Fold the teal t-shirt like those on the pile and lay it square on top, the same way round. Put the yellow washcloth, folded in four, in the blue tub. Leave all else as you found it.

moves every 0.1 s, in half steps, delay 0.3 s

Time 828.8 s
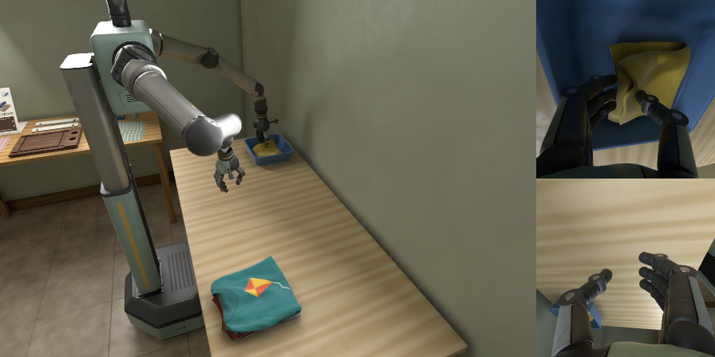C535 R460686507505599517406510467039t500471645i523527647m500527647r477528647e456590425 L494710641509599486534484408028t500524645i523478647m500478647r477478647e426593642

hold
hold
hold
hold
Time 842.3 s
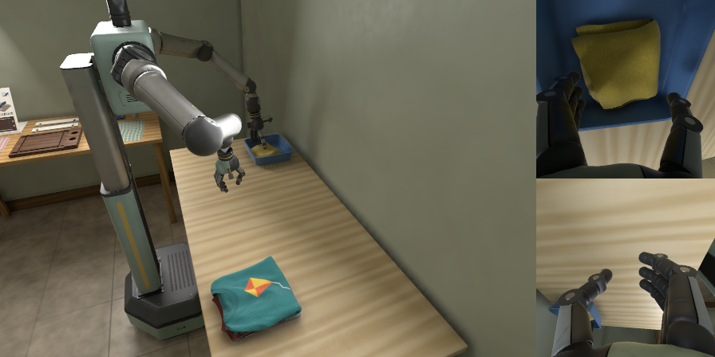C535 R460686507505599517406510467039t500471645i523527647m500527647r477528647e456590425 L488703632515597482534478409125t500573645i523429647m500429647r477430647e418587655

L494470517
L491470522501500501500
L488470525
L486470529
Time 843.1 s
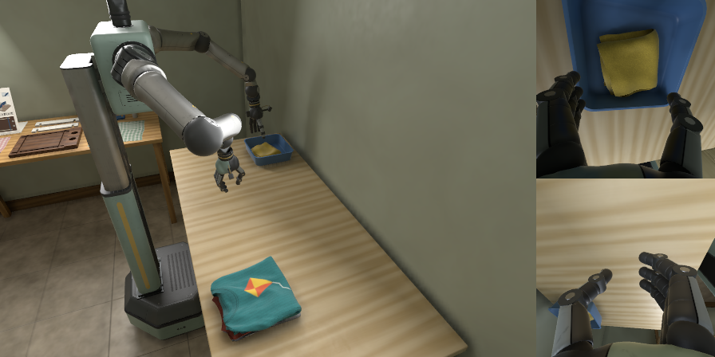C535 R460686508505599517406510467039t500471645i523527647m500527647r477528647e456590425 L485691640514598484534480408125t500573645i523429647m500429647r477430647e413578662

L497498500
hold
Rt500499500i500501500m500501500 L496498498
R497498500t500498500i500502500m500502500r500502500 L489496497
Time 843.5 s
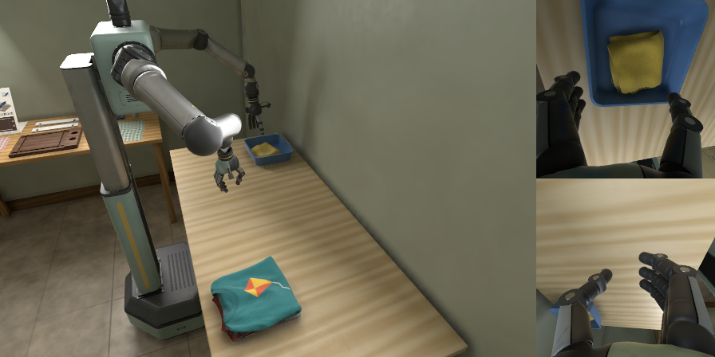C535 R460686507505599517406510467039t500471645i523527647m500527647r477528647e456590425 L484689643513598484534480408125t500573645i523429647m500429647r477430647e412576663

R496496498t500499500i500501500m500501500r500501500 L478492493499498499500r500499500
R494492500t500496500i500504500m500504500r500504500 L467488487499496499500
R493490498500500497500t500499500i500501500m500501500r500500499 L457486486501494499500
R493492498t500496500i500504500m500504500r500503500 L454486483501494499500
R493492498t500499500i500501500m500501500r500501500 L454486483500494500500t500501500i500499500m500499500
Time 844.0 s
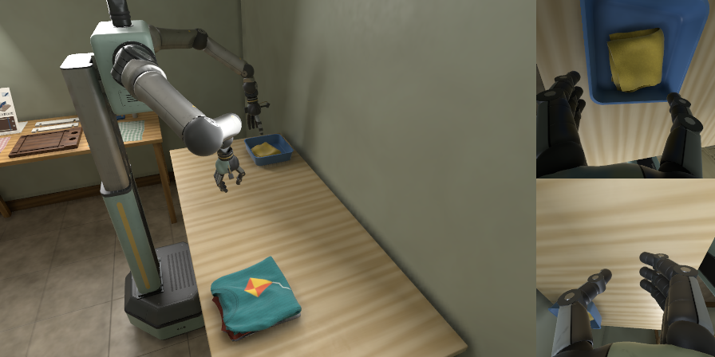C535 R460685507505599516406510467041t500470645i523529647m500529647r477529647e456590425 L481688642514598484535480408125t500573645i523429647m500429647r477429647e408575666

R496492498501500499500t500496500i500504500m500504500r500504500 L454486483499494501500
R496492498t500499500i500501500m500501500r500501500 L454486483500494500500
R493492498t500496500i500504500m500504500r500504500 L454486483499496499500
R493492498501502499500t500499500i500501500m500501500r500501500 L454486483499496499500r500499500
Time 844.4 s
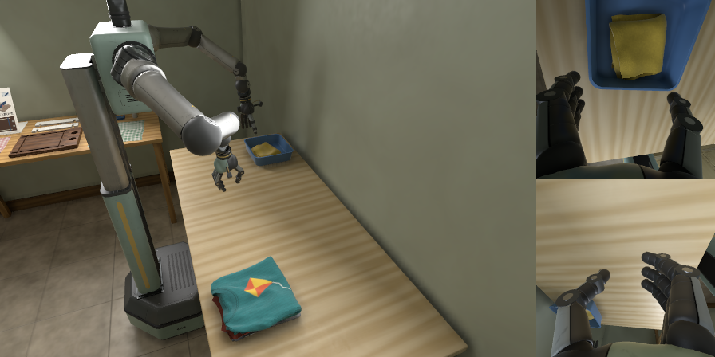C535 R459684507506598517406511467046t500467645i523532647m500531647r477531647e455589424 L472685638515598485539481410126t500573645i523429647m500429647r477429647e401574671

R494492497t500495500i500504500m500504500r500504500 L454486483500494500500
R494492497500500497500t500498500i500501500m500501500r500501500 L454486483500494500500
R494492497t500495500i500504500m500504500r500504500 L454486483500494500500
R493492498t500499500i500501500m500501500r500501500 L454486483500494500500t500501500i500499500m500499500
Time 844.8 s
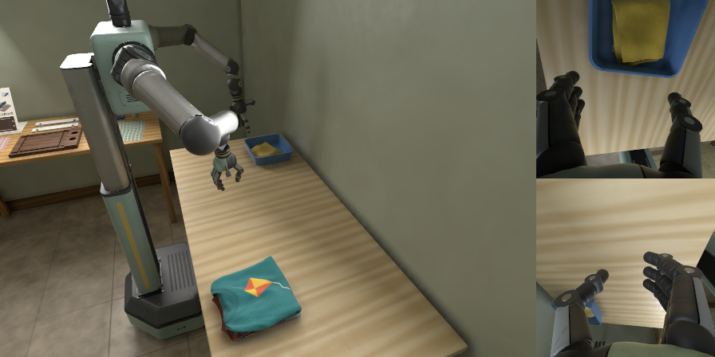C535 R458682507507598518406513468051t500465645i523534647m500534647r477534647e455588423 L462682635516598486542480412126t500574645i523428647m500428647r477428647e393572675

R493492498t500496500i500504500m500504500r500504500 L454486483500494500500
R494492497501500499500t500499500i500501500m500501500r500501500 L453486484500496500500
R496492498t500495500i500504500m500505500r500505500 L453486484500496500500
R493492498500500497500t500498500i500501500m500501500r500501500 L454486483500494500500r500499500
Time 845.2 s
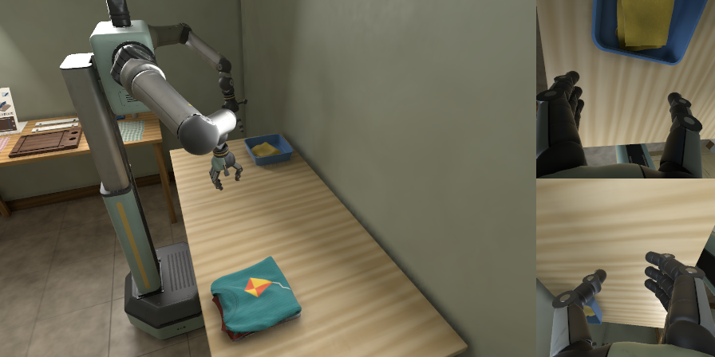C535 R457681506508598518406514467057t500462645i523537647m500537647r477537647e454587423 L453679631517598487546480414126t500574645i523427647m500428646r477428647e387572678

R493490498t500495500i500504500m500504500r500504500 L454486483500494500500e479492506
R494492497t500498500i500502500m500501500r500501500 L454486483497494500500
R496492498501502499500t500496500i500505500m500505500r500505500 L457486483499494499500
R496492498t500499500i500502500m500502500r500502500 L454486483500496500500t500501500i500499500m500499500
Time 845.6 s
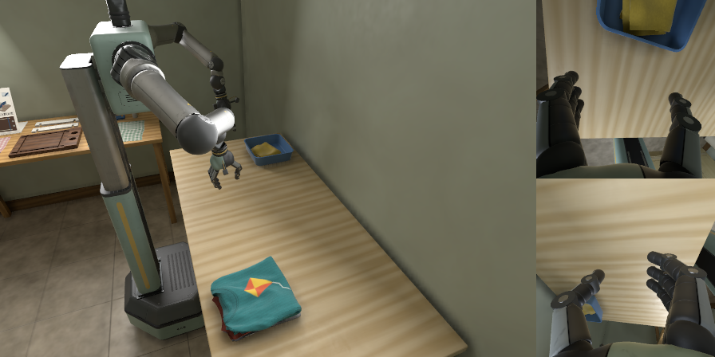C535 R456679506509598518407515467063t500459645i523539647m500540647r477540647e454587422 L443676628518598488550480415126t500575645i523427647m500427646r477427647e380571680

R494492497t500496500i500504500m500505500r500505500 L453486484500496500500
R494492497500500497500t500498500i500501500m500501500r500501500 L454486483500494500500
R493492498t500495500i500505500m500504500r500504500 L458488484500494500500
R494494500t500498500i500502500m500501500r500501500 L462490486500496500500
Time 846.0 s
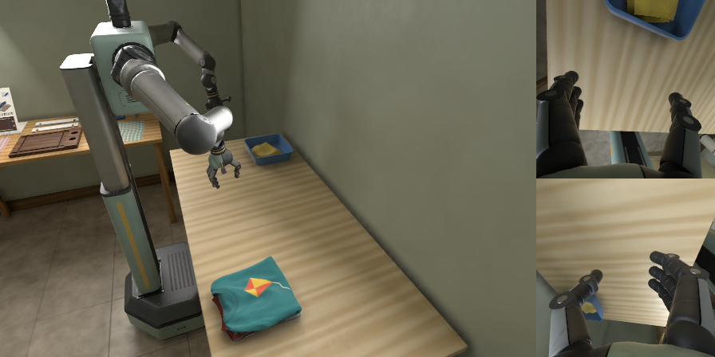C535 R456678506510598519406516468069t500456645i523543647m500543647r477543647e453586421 L434674624519597488553480417126t500575645i523426646m500426646r477426647e373570681

R497494500t500495500i500505500m500505500r500505500 L471492489
R497496497t500493500i500507500m500507500r500507500 L479494492500498500500
Rt500490500i500510500m500510500r500510500 L487496495
R497498500t500488500i500511500m500511500r500511500
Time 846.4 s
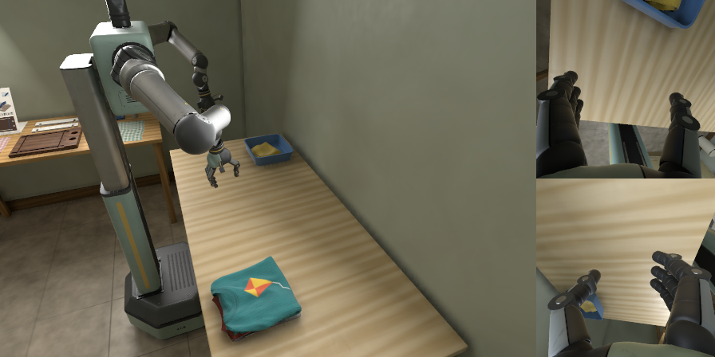C535 R455676506511598519407517468075t500453645i523546647m500546647r477546647e453586421 L425671621519597489556479419126t500576645i523426646m500426646r477426647e368570682

Rt500487500i500511500m500511500r500511500
Rt500488500i500511500m500512500r500511500
Rt500489500i500511499m500512499r500511499
Rt500490500i500509500m500511499r500509500
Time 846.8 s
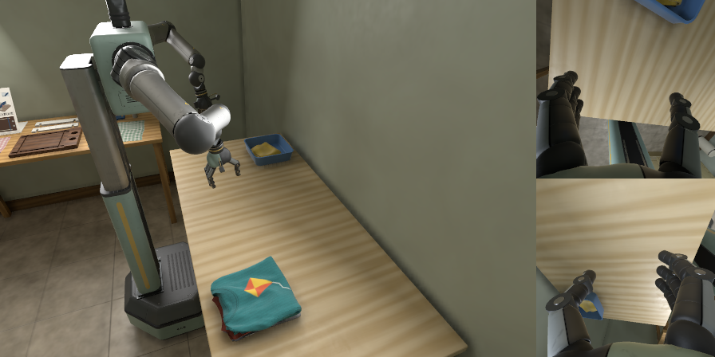C535 R455676505511598519407517468097t500442645i523557647m500557647r477557647e453586421 L423671621520597489556480420126t500576645i523426646m500426646r477426647e367570682

Rt500491499i500508499r500508499
Ri500505500m500504500r500505500
L500500500
Rt500498500
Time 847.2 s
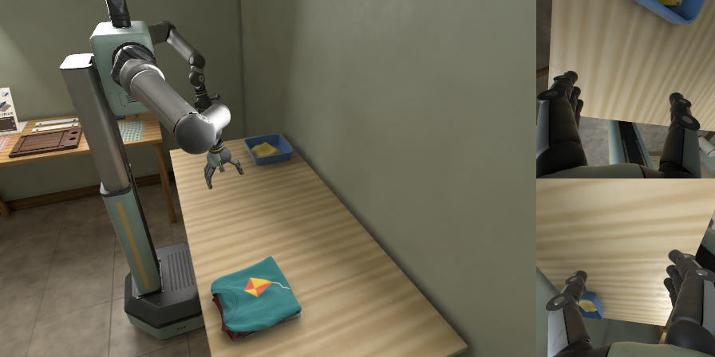C535 R455676506511598518407517468124t500429646i523571647m500572646r477570647e453586421 L423671621519597489556480420126t500576645i523426646m500426646r477426647e367570682

L499498499
hold
hold
hold
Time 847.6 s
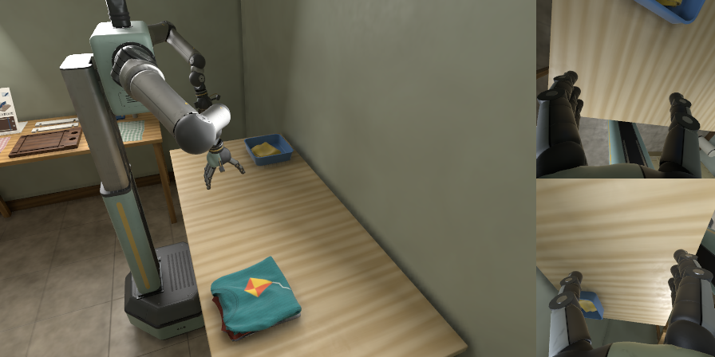C535 R455676506511598518407517468126t500424645i523574647m500574647r477574647e453586421 L424671621519597489556479420126t500576645i523426646m500426646r477426647e368570682

hold
hold
hold
hold
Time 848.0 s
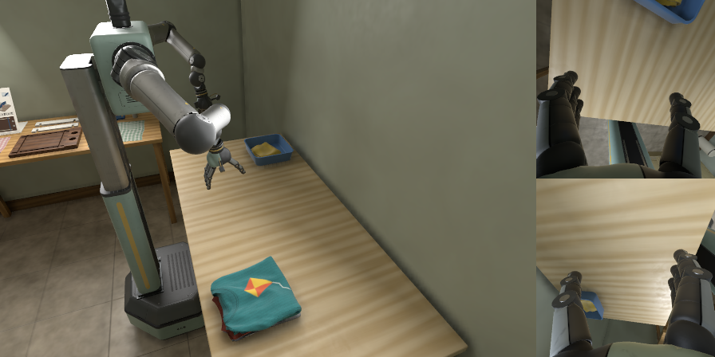C535 R455676506511598519407517468126t500424645i523574647m500574647r477574647e453586421 L424671621519597489556480420126t500576645i523426646m500426646r477426647e368570682

hold
hold
hold
hold
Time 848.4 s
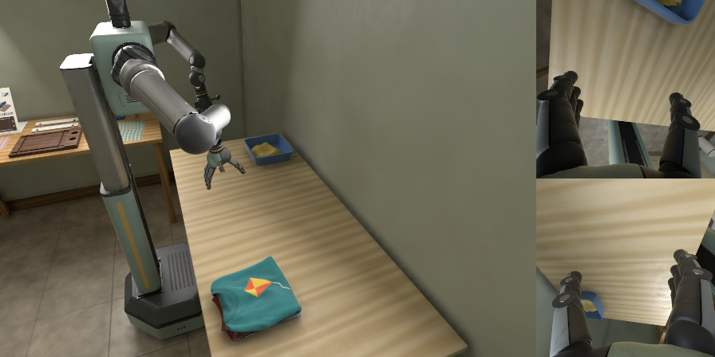C535 R455676506511598518407517468126t500424645i523574647m500574647r477574647e453586421 L424671621519597489556480420126t500576645i523426646m500426646r477426647e368570682

done
